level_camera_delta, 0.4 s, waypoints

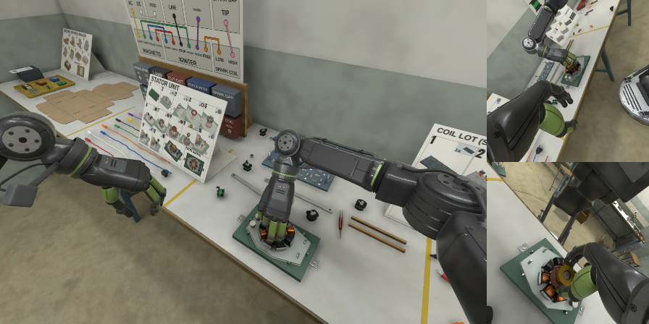R 93 509 320, -1 100 1, -34 0 -94, 48, tips 15 15 124, 24 78 125, 6 78 125, -10 40 66, -22 40 59. L -214 376 276, -1 100 -1, -96 -1 -26, 33, tips 15 -23 124, 24 -70 125, 6 -71 125, -10 -40 66, -22 -39 59. Base. Head 6 41. Camera 1381, 0 66 75, 100 0 0

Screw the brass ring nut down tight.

R498500500500497499492t500500500i500492500m500491500r499500500l500500500 L499500501500501499499t500500500m500499500r500500499l500500499 B500500500 E501500
